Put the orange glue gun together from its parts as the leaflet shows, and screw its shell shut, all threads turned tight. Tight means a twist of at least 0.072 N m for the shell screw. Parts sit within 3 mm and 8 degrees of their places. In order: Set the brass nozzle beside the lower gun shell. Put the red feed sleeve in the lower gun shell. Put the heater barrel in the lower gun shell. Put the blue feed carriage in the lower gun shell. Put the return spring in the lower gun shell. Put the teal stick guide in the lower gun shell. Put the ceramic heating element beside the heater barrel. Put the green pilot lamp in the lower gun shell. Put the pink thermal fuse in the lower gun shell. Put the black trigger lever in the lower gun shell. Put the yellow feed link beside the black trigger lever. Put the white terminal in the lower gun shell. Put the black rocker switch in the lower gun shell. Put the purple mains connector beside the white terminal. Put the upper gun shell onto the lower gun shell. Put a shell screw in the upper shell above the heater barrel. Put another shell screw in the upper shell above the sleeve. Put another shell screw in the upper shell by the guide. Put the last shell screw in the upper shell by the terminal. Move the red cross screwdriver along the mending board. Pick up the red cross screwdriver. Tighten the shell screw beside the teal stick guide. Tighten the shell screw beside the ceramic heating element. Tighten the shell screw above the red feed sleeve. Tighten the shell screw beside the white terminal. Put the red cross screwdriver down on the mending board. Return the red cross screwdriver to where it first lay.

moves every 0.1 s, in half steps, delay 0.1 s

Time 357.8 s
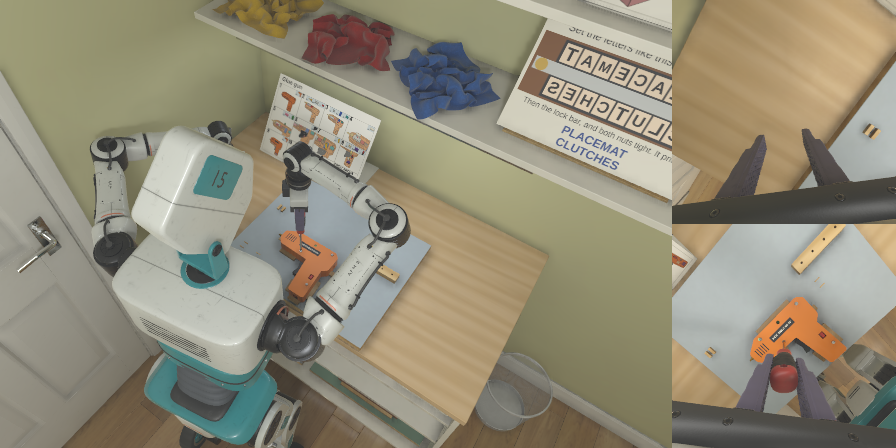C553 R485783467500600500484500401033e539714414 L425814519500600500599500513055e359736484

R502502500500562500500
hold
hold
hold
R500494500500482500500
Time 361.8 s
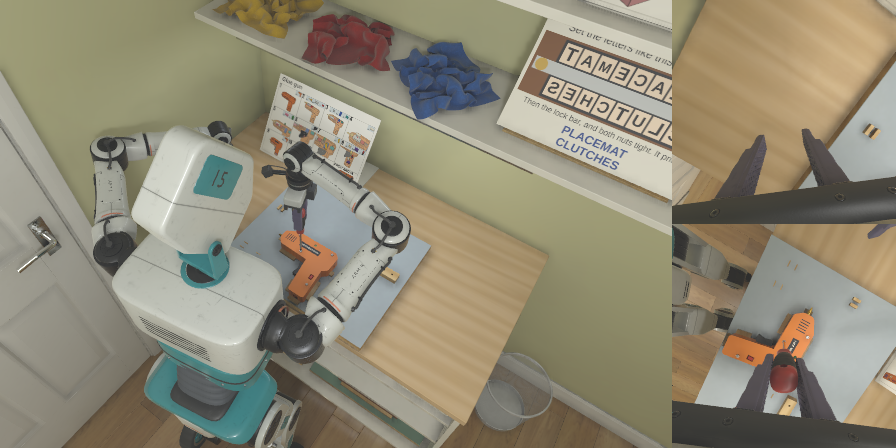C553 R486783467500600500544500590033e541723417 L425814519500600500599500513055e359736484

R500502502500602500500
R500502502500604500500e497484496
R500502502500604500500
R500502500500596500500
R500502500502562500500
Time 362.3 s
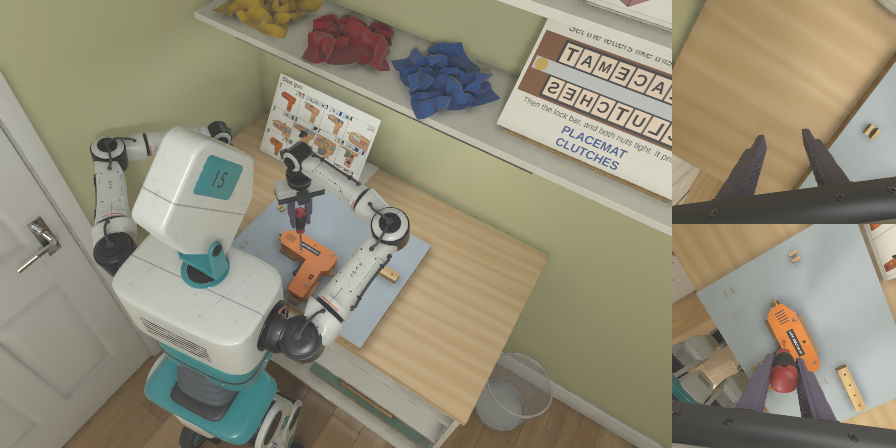C553 R486783467500600500599500517033e540720415 L425814519500600500599500513055e359736484

hold
hold
R500502502500502500500
hold
R500502502500498500500
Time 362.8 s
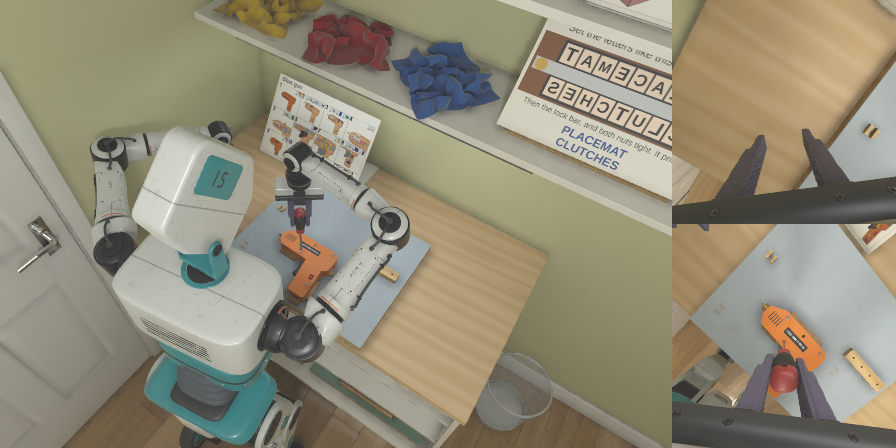C553 R485783467500600500600500507033e540719415 L425814519500600500599500513055e359736484

R502502502500488500500e500496498
R502500500500480500500
R500492500502484500500
R500480500502492500500
R500474496500488500500
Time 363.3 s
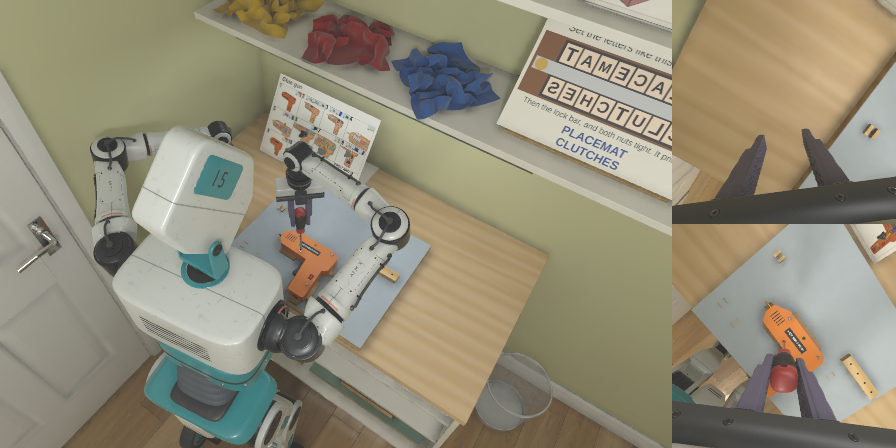C553 R486781467500600500598500517033e540718415 L425814519500600500599500513055e359736484

R501478490500474500500
R505486478500450500500
R508494467500426500500
R507500459500408500500e524512483
R510500455500398500500e525510481
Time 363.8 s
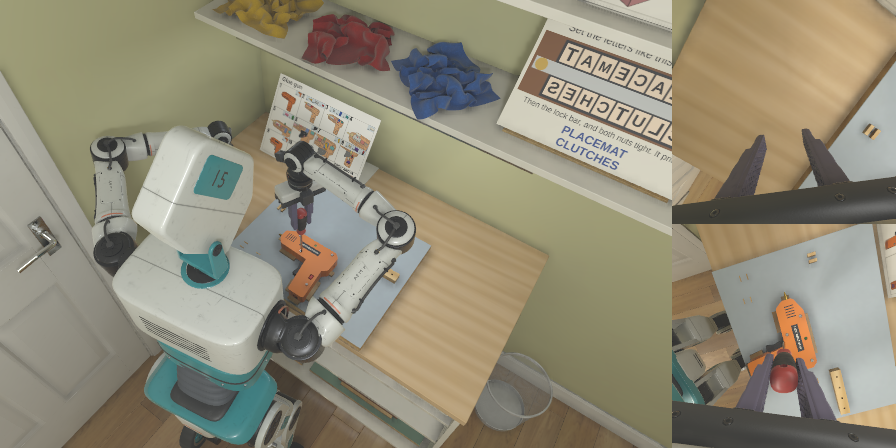C553 R487778460500600501575500566033e544720412 L425814519500600500599500513055e359736484

R510500455498394500500e525512481
R508500455498394500500
R508500455500394500500
R510500455500394500500
R510500453500394500500
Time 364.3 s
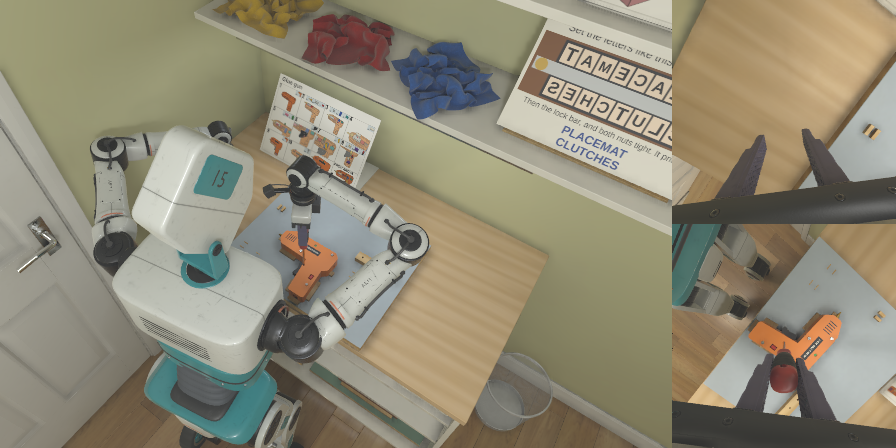C553 R489778448500600501485499599033e551725406 L425814519500600500599500513055e359736484

R508498455498394500500e520518482
R507500457498402500500e516510482
R507500463500414500500e514510484
R505500474500438500500e510500485
R504500486498464500500e506486487
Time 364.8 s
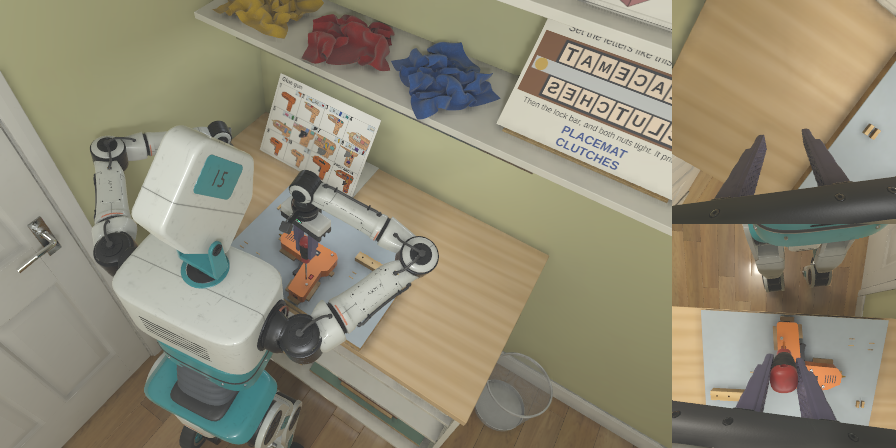C553 R491778437500600501417500556033e555728402 L425814519500600500599500513055e359736484

R501502494498484500500e503486490
R500504498
hold
hold
hold
R500508500
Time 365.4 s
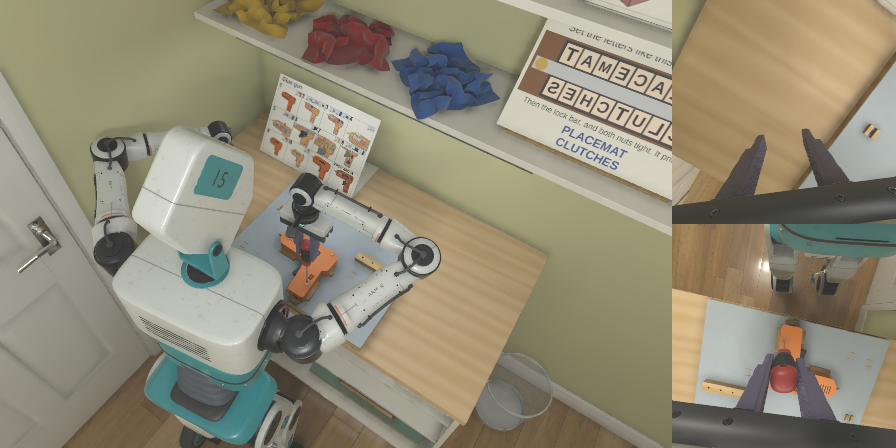C553 R491779437500600500413500550033e556726401 L425814519500600500599500513055e359736484

R500516500
R500518500
R500514500502508500500
R500508500502544500500
R500504500500582500500
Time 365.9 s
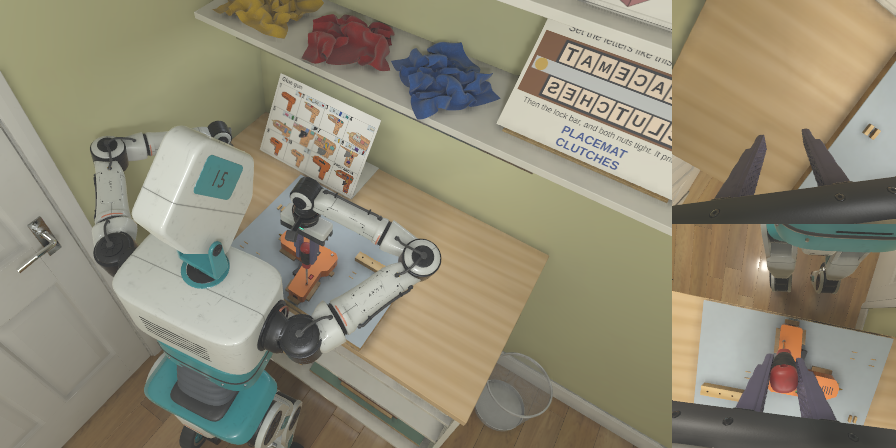C553 R491782437500600500421500561033e556728400 L425814519500600500599500513055e359736484

R500504502500602500500e499480494
R500502502500606500500
R500502500500604500500
R500502500500604500500e499480492
R500502500500606500500
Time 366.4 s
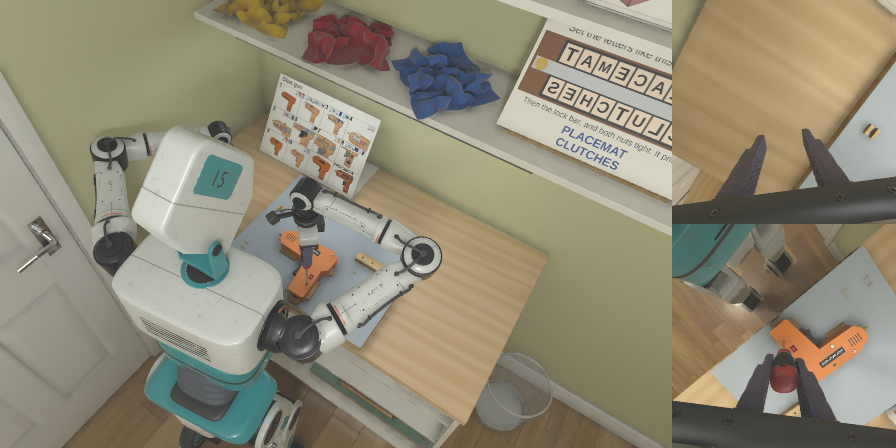C553 R491782437500600500505500600033e556722398 L425814519500600500599500513055e359736484

R500502500500606500500
R500502500500604500500e495476491
R500502502500604500500
R500502502500604500500
R500502500500604500500e495478491
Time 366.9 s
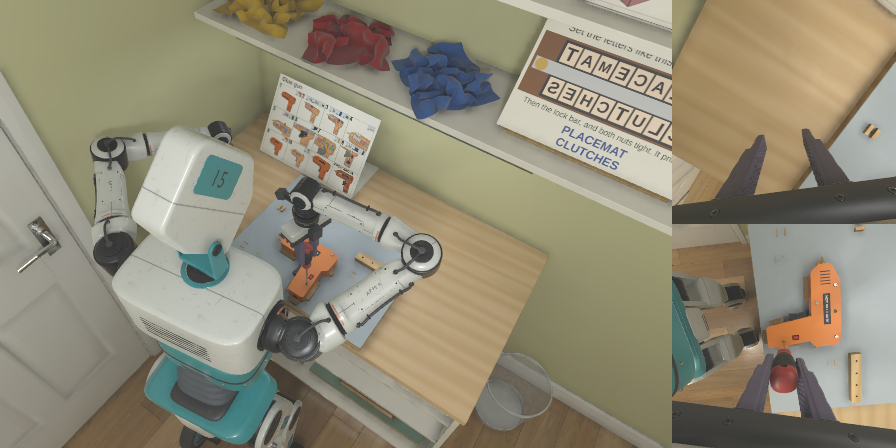C553 R491783437500600500586500551033e555717396 L425814519500600500599500513055e359736484

R500502500500604498500
R500502500500604498500
R500502502500606500500e491474491
R502502500500606500500
R500502500500604498500
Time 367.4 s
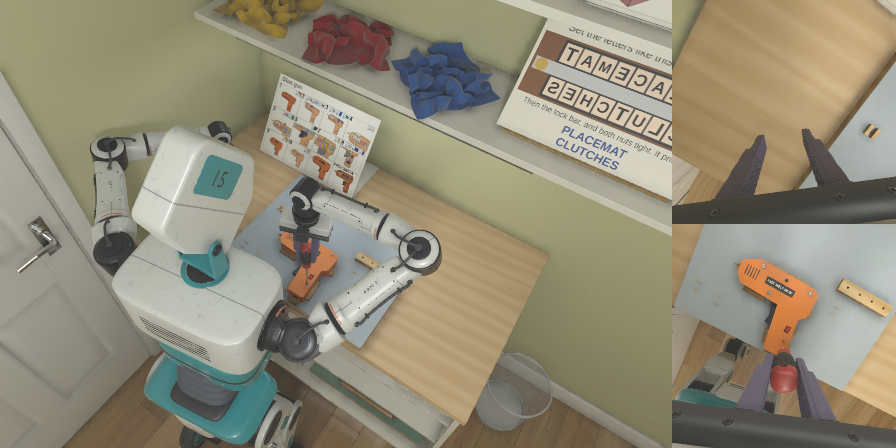C553 R491783437500600500590500456033e553710394 L425814519500600500599500513055e359736484

R500502500500604498500
R500502500500604498500e489470491
R502502500500604500500
R502502500500604500500
R500502500500598498500e485472490
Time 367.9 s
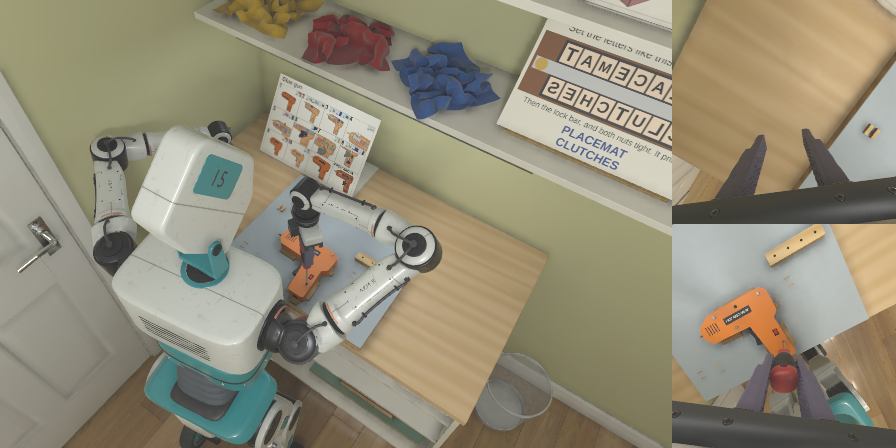C553 R491783437499600500513500401033e551704391 L425814519500600500599500513055e359736484

R500502500500562498500
hold
hold
hold
R502494500500484500500
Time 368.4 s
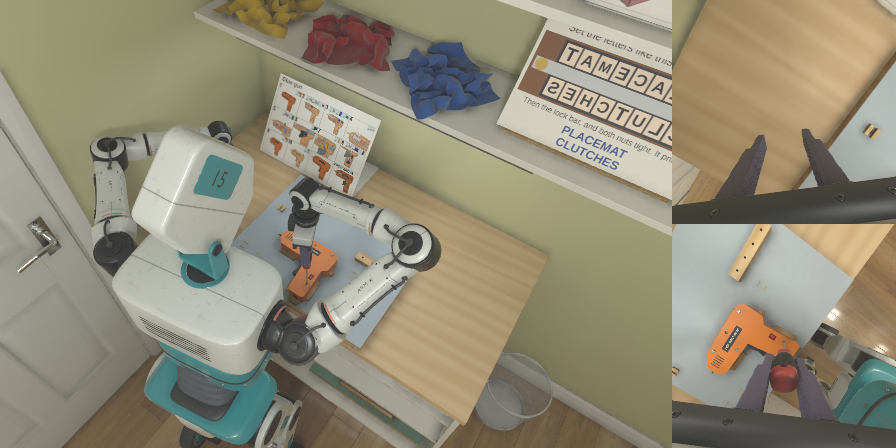C553 R491783437500600500486500401033e549701390 L425814519500600500599500513055e359736484

R502488500500462500500
R500488500500430500500
R500494500500404500500e509520511
R500500502500392500500
R500500500500390500500
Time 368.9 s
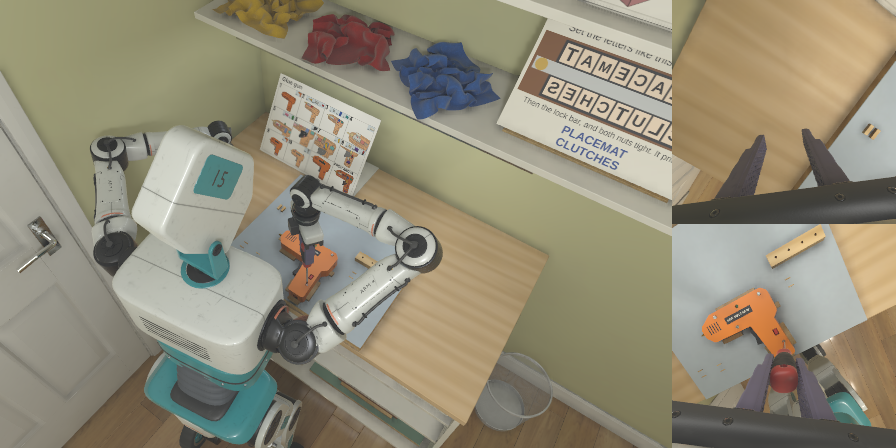C553 R491781437500600500552500415033e552706392 L425814519500600500599500513055e359736484

R500500500500390500500e509526511
R500500500500390500500
R500500500500390500500
R500500500500390500500e507522509
R500500500500390500500
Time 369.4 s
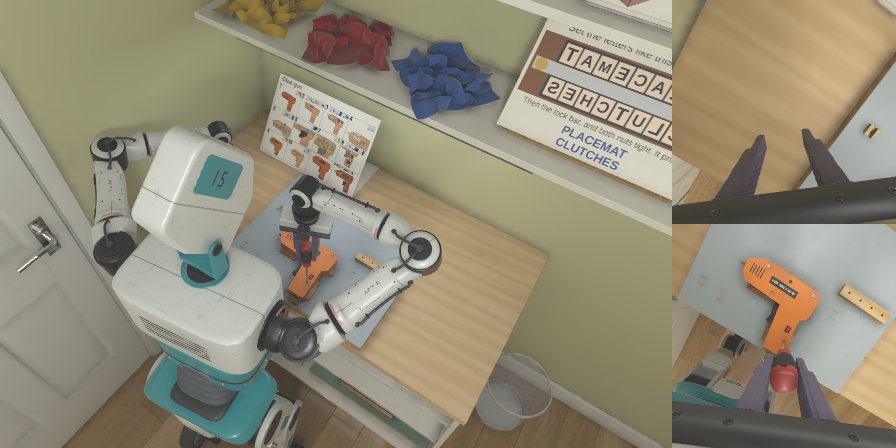C553 R491781437500600500600500502033e554713395 L425814519500600500599500513055e359736484

R500500500500390500500
R500500500500390500500e505522509
R500500500500390500500
R500498500500390500500
R498500500500390500500e503520508
